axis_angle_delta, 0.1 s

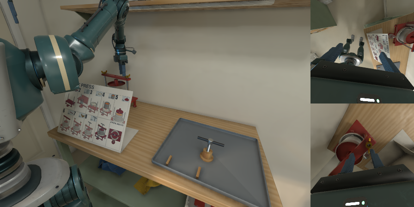R 392 -566 274, 0 0 -100, -99 13 0, 46. L 411 -66 553, 0 0 -100, 0 -100 0, 110. Base. Camera -474 -191 522, 71 -53 -45, -59 -81 2

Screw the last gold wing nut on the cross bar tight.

right position: 1.4 -0.4 0.1; rotation: 0.00 0.00 1.00 4.5; gripper: 4.6
left position: 0.0 0.0 0.0
base: 0.0 0.0 0.0
